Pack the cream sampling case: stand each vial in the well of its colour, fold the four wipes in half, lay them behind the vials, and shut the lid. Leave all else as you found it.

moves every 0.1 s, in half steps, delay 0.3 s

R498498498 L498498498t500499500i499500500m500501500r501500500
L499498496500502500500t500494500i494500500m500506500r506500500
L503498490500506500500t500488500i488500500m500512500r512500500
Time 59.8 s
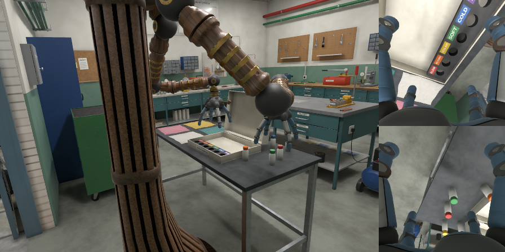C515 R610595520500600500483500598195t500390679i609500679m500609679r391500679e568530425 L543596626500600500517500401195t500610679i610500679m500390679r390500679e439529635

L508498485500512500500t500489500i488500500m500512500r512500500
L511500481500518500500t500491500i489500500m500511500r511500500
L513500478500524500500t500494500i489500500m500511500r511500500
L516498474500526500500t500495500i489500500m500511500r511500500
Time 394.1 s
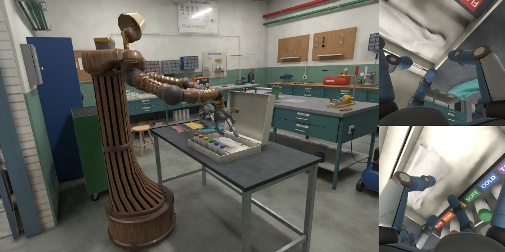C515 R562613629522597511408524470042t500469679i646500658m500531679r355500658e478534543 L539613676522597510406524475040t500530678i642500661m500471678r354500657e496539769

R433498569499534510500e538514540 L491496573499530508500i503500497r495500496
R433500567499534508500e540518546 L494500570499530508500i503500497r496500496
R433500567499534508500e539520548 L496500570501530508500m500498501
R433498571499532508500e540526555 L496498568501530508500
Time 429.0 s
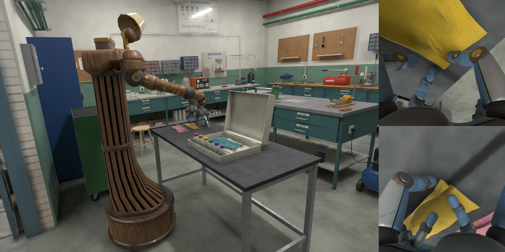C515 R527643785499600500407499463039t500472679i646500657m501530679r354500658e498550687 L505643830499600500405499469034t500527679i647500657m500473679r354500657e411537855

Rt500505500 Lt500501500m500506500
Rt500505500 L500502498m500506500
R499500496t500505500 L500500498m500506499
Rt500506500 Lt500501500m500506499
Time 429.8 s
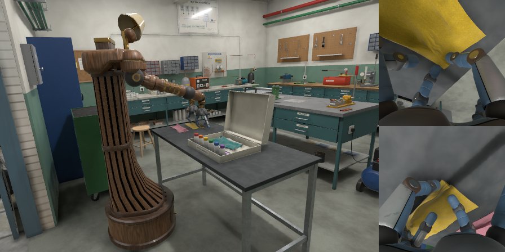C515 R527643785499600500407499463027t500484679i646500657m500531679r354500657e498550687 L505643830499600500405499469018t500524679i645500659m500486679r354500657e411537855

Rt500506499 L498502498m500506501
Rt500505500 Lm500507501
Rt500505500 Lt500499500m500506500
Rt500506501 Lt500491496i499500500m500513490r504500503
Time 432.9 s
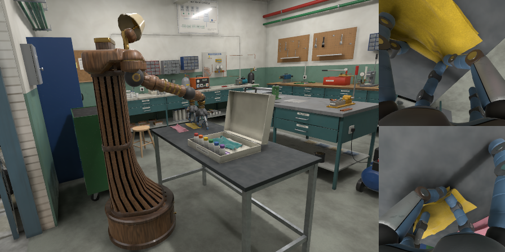C515 R527644785499600500407500463000t500501675i616500677m500521675r382499676e498550686 L505643830499600500405499469000t500518676i616500677m500499677r384500677e410537855

L493474495
L491478493
L485488490
L480498487
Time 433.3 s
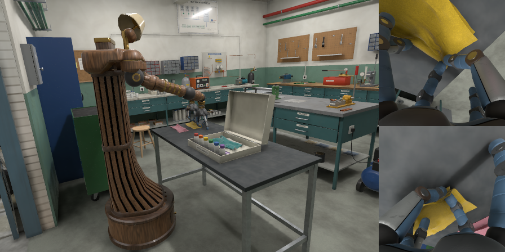C515 R527644785499600501407500463000t500501675i616500677m500521675r382499677e498550686 L505638829500600500405500469000t500518676i616500677m500499677r384500677e410535856

L479506489e492502501
L483512491e496506499
L489516494e496508499
L493518495
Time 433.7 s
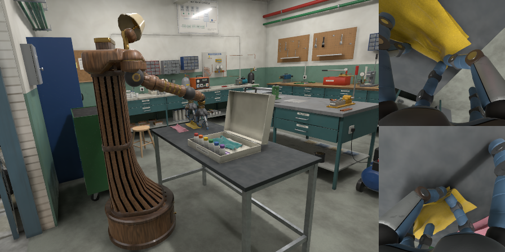C515 R527644785499600501407500463000t500501675i616500677m500521675r382499677e498550686 L501636827500600500405500469000t500518676i616500677m500499677r384500677e407534856

L496512497
L496508497
hold
hold
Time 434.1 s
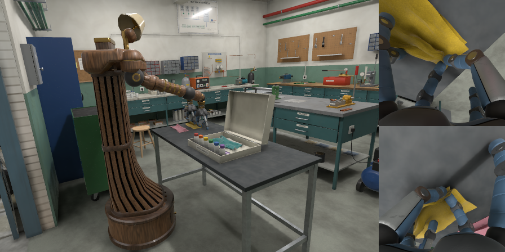C515 R527644785500600500407500463000t500501675i616500677m500521675r383499677e498550687 L499640826499600500405499469000t500518676i616500677m500499677r384500677e406535856

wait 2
R501494496 L500492500
R501486496 L502484500
R500476498 L504476501
R500464498 L506468501
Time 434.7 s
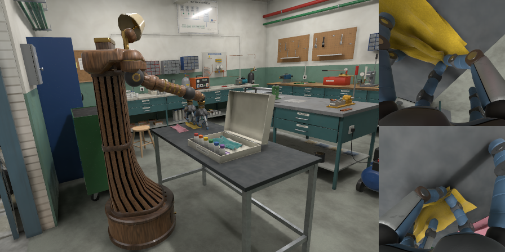C515 R527643785500600500407500463000t500501675i616500677m500521675r384500677e498550687 L499640826499600500405499469000t500518676i616500677m500499677r384500677e406535856

R500456498t500515490 L508462503
R502454498 L510458503
R504454501 L512458504
R504454501 L513458506e512478502
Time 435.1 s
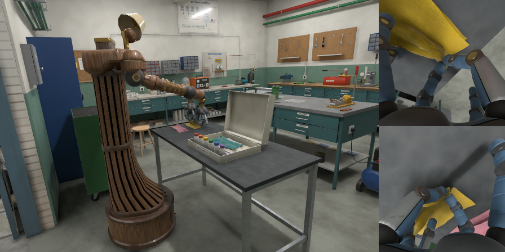C515 R528638785500600500407500463000t500501675i616500677m500521675r384500677e499548686 L501635827499600500405500469000t500518676i616500677m500499677r384500677e406533857

R506454501m500479488 L513458506e512476502
R510454503 L513458506e510478501
R510454503 L513460506e514480500
R511454506 L515460506
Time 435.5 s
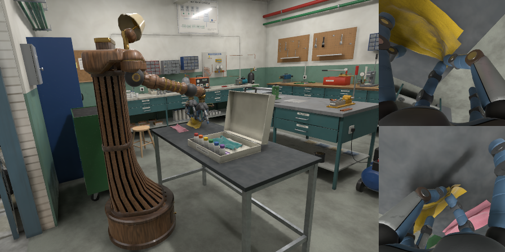C515 R529628786500600500407500463000t500501676i616500677m500521675r384500677e501544685 L504626829500600500405500469000t500518676i616500677m500499677r384500677e407529857

R511456506 L515458508
R512458504 L515460508
R510460503 L513464506
R508464503e493474521 L510468503
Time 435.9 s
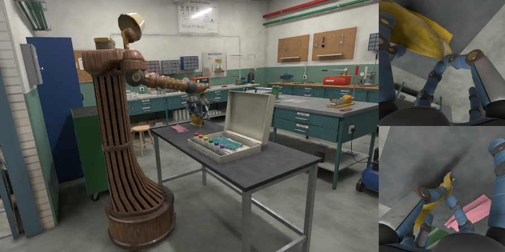C515 R532618787500600500407500463000t500501676i616500677m500521675r384500677e502539686 L507618831499600500405499469000t500518676i616500677m500499677r384500677e409523858

R506472503 L508474503
R504480501 L504482501
R498490498 L500490500
hold
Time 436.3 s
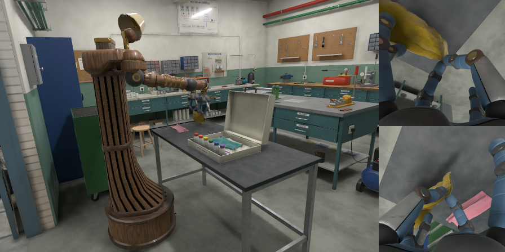C515 R535611789500600500407500463000t500501676i616500677m500521675r384500677e502534688 L510610832499600500405499469000t500518676i616500677m500499677r384500677e411520858

L498498498
hold
hold
hold
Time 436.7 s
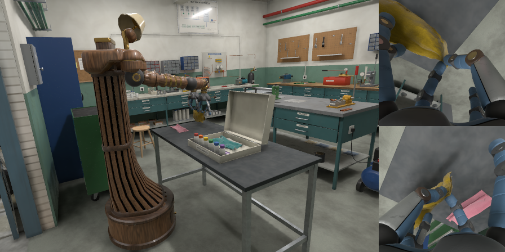C515 R535609789500600500407500463000t500501676i616500677m500521675r384500677e502532689 L511609833499600500405499469000t500518676i616500677m500499677r384500677e411519858

hold
R497500495
hold
hold
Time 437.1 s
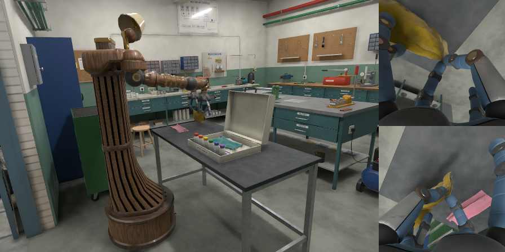C515 R535609789500600500407500463000t500501676i616500677m500521675r384500677e502532689 L511609833499600500405499469000t500518676i616500677m500499677r384500677e411519858

hold
hold
hold
hold
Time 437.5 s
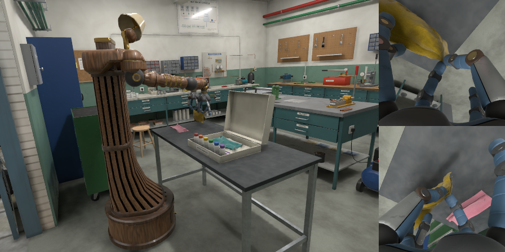C515 R535609789500600500407500463000t500501676i616500677m500521675r384500677e502532689 L511609833499600500405499469000t500518676i616500677m500499677r384500677e411519858

R498502498 L498504498
R498510498 L498512498
R497520495 L498520498e504510499
R497526495 L496526497500500498500
R497532495 L497530495
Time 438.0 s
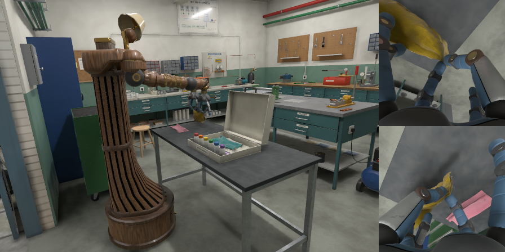C515 R535610789500600500407500463000t500501676i616500677m500521675r384500677e502533689 L511610833499600500405499469000t500518676i616500677m500499677r384500677e411519858

R495534495 L495534495
R489536492 L489536492
R484534487 L483534489
R480530485 L480530487e494518499
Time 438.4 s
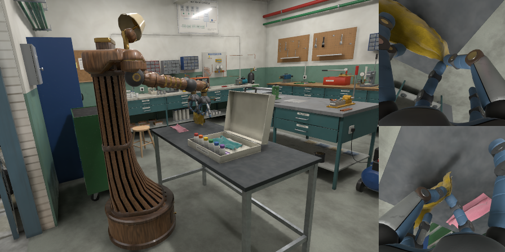C515 R535617789500600500407500463000t500501676i616500677m500521675r384500677e501537689 L510617833500600500405500469000t500518676i616500677m500499677r384500677e411523857

R478528485 L478528487e494516499
R474528486 L476526484e494514499
R474526484 L474526482e492518499
R472524482e502514488 L472524484
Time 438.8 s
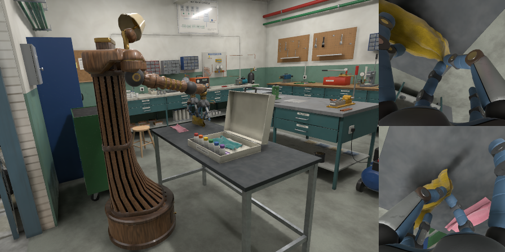C515 R532624787500600500407500463000t500501676i616500677m500521675r384500677e501541687 L508624831500600500405500469000t500518676i616500677m500499677r384500677e410527857

R470522481e502512488 L470522483
R470520481 L470520483
R468522481 L470520481
R470520481 L471520479
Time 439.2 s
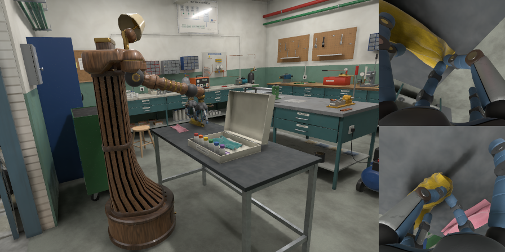C515 R526630784500600500407500463000t500501676i616500677m500521675r384500677e503545683 L502630828500600500405500469000t500518676i616500677m500499677r384500677e406529857

R470518481 L468518481
R468516481 L468516481
R466516481 L468516481
R470514481 L468514481
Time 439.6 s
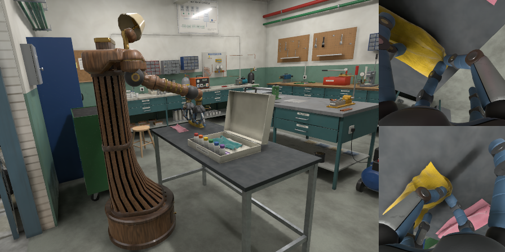C515 R520635780500600500407500463000t500501676i616500677m500521675r384500677e504549678 L496635824500600500405500469000t500518676i616500677m500499677r384500677e402532857

R472510484 L474510484
R480506487e501502496 L480506487e498502500
R487506490 L485504492
R493502493
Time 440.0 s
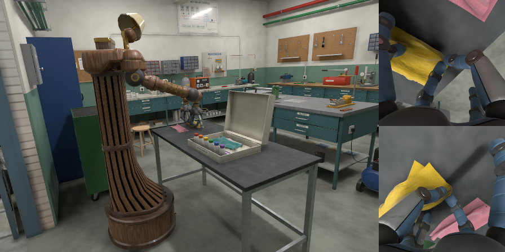C515 R514639777500600500407500463000t500501676i616500677m500521675r384500677e504553673 L489639821500600500405500469000t500518676i616500677m500499677r384500677e397535857

hold
L498498498
hold
Lm500524482
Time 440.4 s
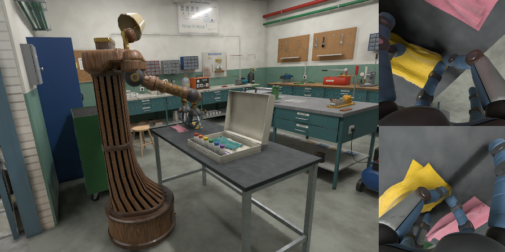C515 R511640775500600500407500463000t500501676i616500677m500521675r384500677e505553671 L486640819500600500405500469000t500518676i616500677m500499677r384500677e395535857

Lt500492495i508500496m500512490r492500496
L496498497t500505500i519500489m500487500r480500489
L493498495t500514502i523500486m500469504r478500486
L493498495t500516503i520500487m500466503r484500489
L493498495i514500490m500475503r486500489
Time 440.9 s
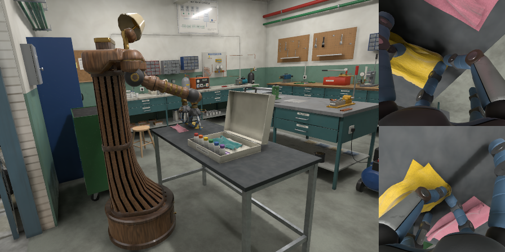C515 R510640775500600500407500463000t500501676i616500677m500521675r384500677e505553671 L486640819500600500405500469000t500518676i619500675m500499677r381500675e395535857

L493498495t500504501i508500493m500490500
L495498495r493500495
L495496495i503500497
L493496495t500499500i503500497
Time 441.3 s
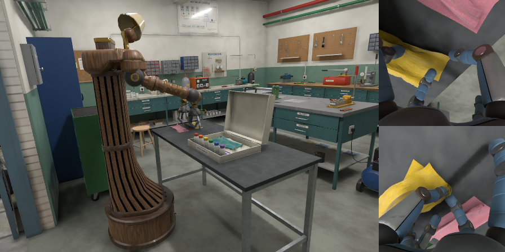C515 R510640775500600500407500463000t500501676i616500677m500521675r384500677e505553672 L485640818500600500405500469046t500533679i644500660m500468679r359500661e394535857

L493498495i503500497
L495498495i503500497
L495498495
L496494497i503500497
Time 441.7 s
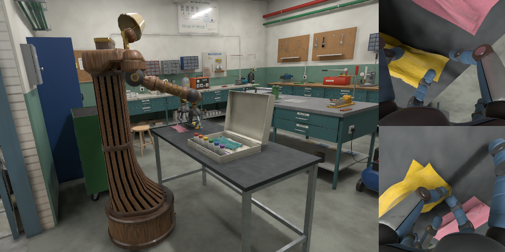C515 R511640775500600500407500463000t500501676i616500677m500521675r384500677e505553672 L484640818500600500405500469046t500533679i642500661m500467679r354500657e394535857

L498490498
L498482498
L498478498i503500497
L504476501i503500497
